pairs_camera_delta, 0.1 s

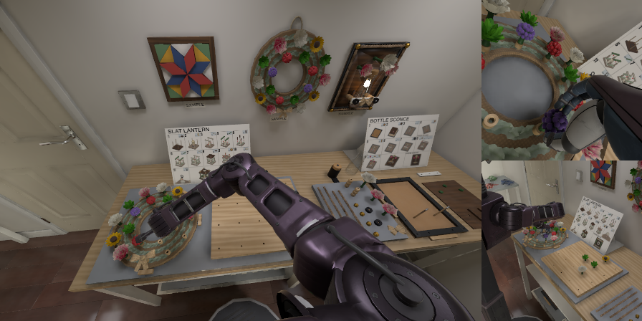R -267 239 635, 0 72 70, -43 -63 65, 32, tips 13 17 104, 20 61 105, 5 62 105, -9 35 49, -18 34 44. Base. Head -26 44. Camera 709, 0 -72 -70

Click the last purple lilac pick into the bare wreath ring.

position x=+0 y=+2 z=+2 rotation rx=-0.2 ry=+0.0 rz=+0.0 grip=-15 thumb thumb_x=+0 thumb_y=+6 thumb_z=-1 index index_x=+0 index_y=-3 index_z=-1 middle middle_x=+0 middle_y=-4 middle_z=-1 ring ring_x=+0 ring_y=+0 ring_z=+0 little little_x=+0 little_y=+0 little_z=+0 | base forward=+0 left=+0 turn_left=+0.0 | head pan=+0.1 tilt=+0.0
